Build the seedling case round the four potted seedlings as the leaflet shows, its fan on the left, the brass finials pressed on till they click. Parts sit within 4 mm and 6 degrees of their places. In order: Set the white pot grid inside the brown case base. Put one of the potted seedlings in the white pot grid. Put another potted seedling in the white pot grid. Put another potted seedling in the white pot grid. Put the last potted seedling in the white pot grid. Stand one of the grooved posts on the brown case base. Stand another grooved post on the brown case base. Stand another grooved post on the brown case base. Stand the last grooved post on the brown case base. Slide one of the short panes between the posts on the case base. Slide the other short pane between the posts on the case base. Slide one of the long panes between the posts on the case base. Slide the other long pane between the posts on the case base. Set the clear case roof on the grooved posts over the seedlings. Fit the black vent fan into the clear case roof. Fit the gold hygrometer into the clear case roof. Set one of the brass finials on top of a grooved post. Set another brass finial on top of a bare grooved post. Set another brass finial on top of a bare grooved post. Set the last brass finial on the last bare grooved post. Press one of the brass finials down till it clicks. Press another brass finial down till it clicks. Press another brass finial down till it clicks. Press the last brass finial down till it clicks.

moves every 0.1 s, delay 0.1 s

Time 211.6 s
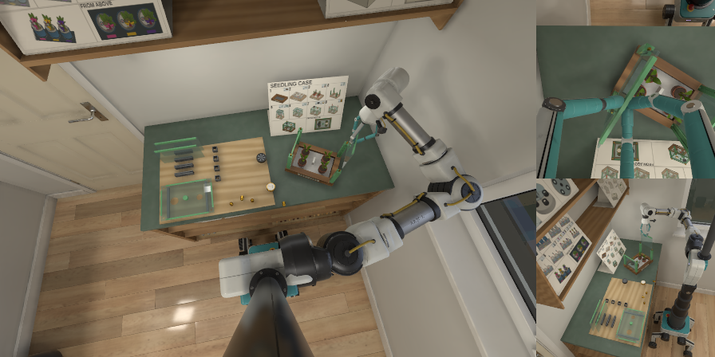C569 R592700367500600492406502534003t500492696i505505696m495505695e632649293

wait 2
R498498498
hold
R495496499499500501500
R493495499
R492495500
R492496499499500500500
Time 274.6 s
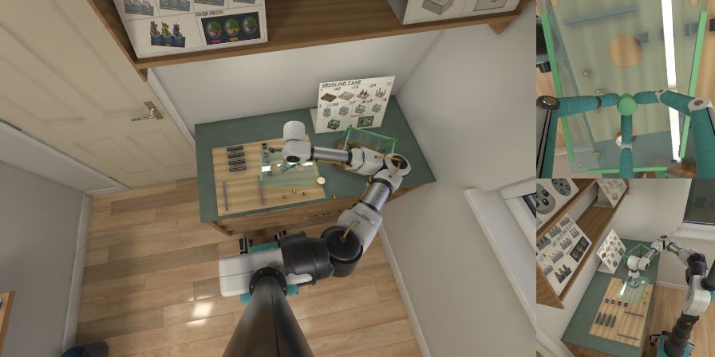C569 R526738355501600501551499586020t500485697i515510698m487509697e609676321

R569479520501507499500
R569479521501507499500
R569481520501507499500
R569482521501507499500
R570484521501507499500
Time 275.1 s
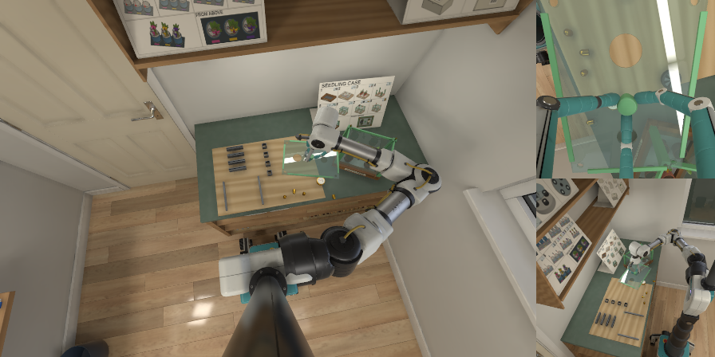C569 R553730364501600501559498581020t500485697i515510698m487509697e624667306

R570485521501507499500
R571487520501507499500e516483474
R571488520501507499500
R571489520501507499500
R571490521501507499500
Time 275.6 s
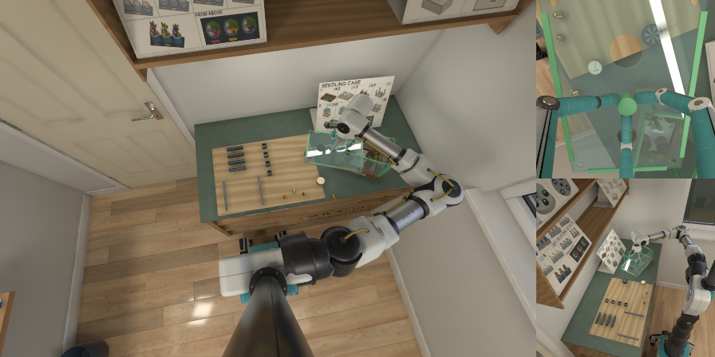C569 R581725373502600502567497575020t500485697i515510698m487509697e631661295

R570492521501507499500
R570493520501507499500
R568495519501506499500
R564496518501505499500
R554497515501504499500
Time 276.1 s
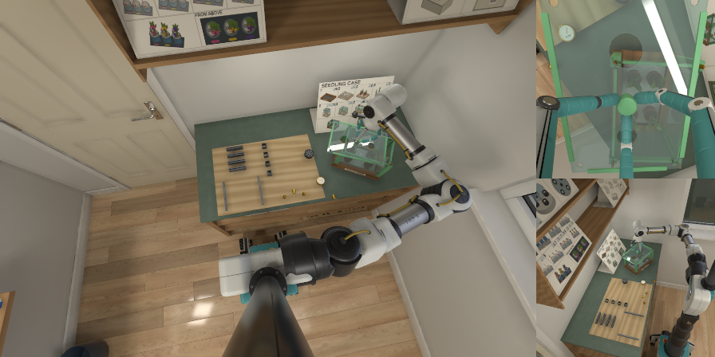C569 R610723382502600502573497568020t500485697i515510698m487509697e633659291

R542500512
R534510509501502499500
R528521507
R520530504
R511531502
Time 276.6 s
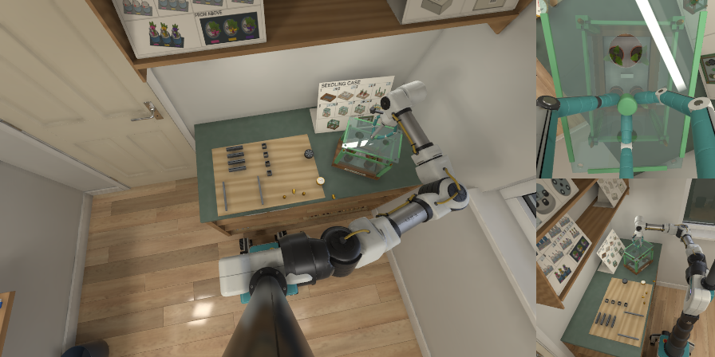C569 R629728388503600503576496565020t500485697i515510698m487509697e631661293

R503523500
hold
hold
hold
hold
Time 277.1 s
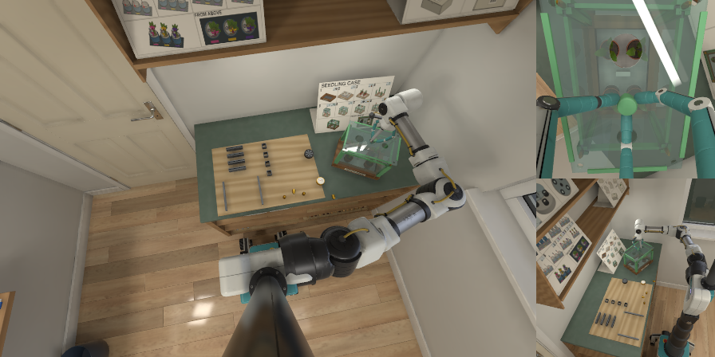C570 R631735388503600503576496565020t500485697i515510698m487509697e631662293

R499497498
hold
hold
R498496497
hold
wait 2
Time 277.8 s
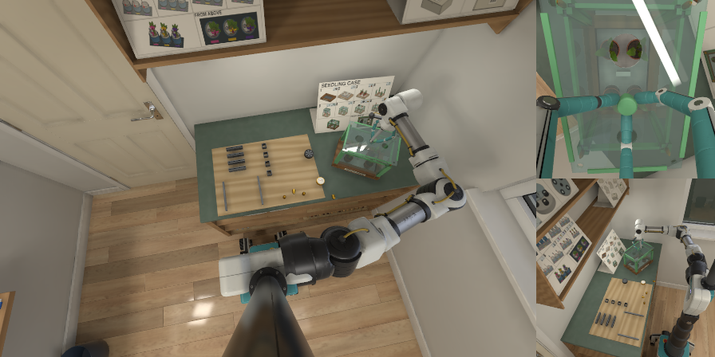C570 R631735388503600503576496565020t500485697i515510698m487509697e631662293

hold
R499498499500501500500
R499500499500502500500
R498502499
R498503498
R498504498
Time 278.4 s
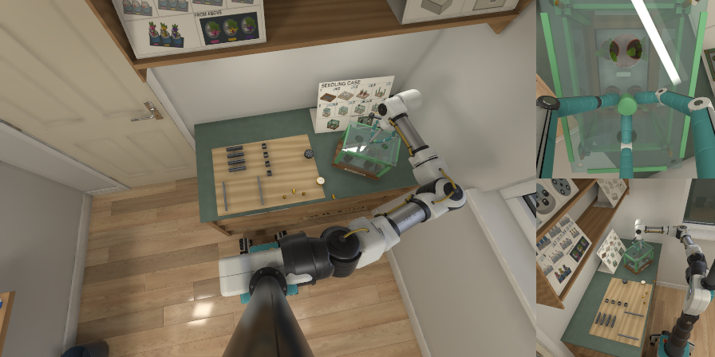C570 R631736388503600503577496563020t500485697i515510698m487509697e631662293

R499504498
R499504499
R499504499
R498504499
R498504498
